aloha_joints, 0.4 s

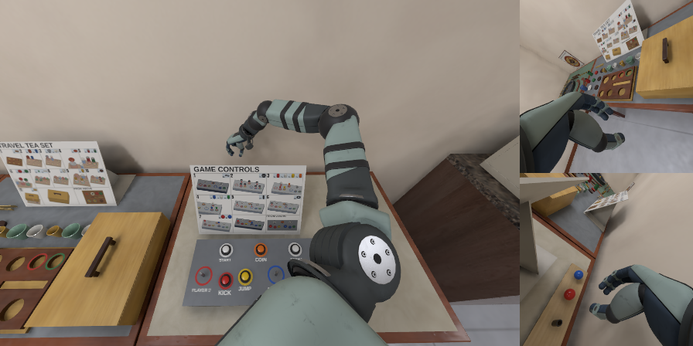R joints 112 54 52 76 36 -20 -87, 597 -350 998, -1 0 -100, 87 49 -1, 26, tips 12 20 104, 20 58 105, 5 59 106, -8 34 55. L joints 74 111 133 126 77 -3 -59, 340 463 1114, 0 0 -100, -98 -17 0, 34, tips 13 -16 105, 20 -62 105, 5 -62 106, -8 -34 55. Torso joints 789. Base. Head -42 49. Camera 111 -52 1519, 48 -44 -76, -67 -74 0
[1.296, 1.929, 2.329, 2.196, 1.346, -0.061, -1.030, 0.42, 0.013, -0.016, 0.105, 0.020, -0.062, 0.105, 0.005, -0.062, 0.106, -0.008, -0.034, 0.055, 1.962, 0.947, 0.914, 1.328, 0.623, -0.341, -1.520, 0.32, 0.012, 0.020, 0.104, 0.020, 0.058, 0.105, 0.005, 0.059, 0.106, -0.008, 0.034, 0.055, 0.789, 0.000, 0.000, 0.000, -0.732, 0.858]

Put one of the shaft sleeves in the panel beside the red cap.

[1.296, 1.929, 2.330, 2.195, 1.348, -0.061, -1.031, 0.42, 0.013, -0.016, 0.105, 0.021, -0.062, 0.105, 0.005, -0.063, 0.106, -0.008, -0.034, 0.055, 1.727, 0.983, 0.917, 1.252, 0.427, -0.322, -1.594, 0.32, 0.012, 0.020, 0.104, 0.020, 0.058, 0.105, 0.005, 0.059, 0.106, -0.008, 0.034, 0.055, 0.789, 0.000, 0.000, 0.000, -0.732, 0.858]
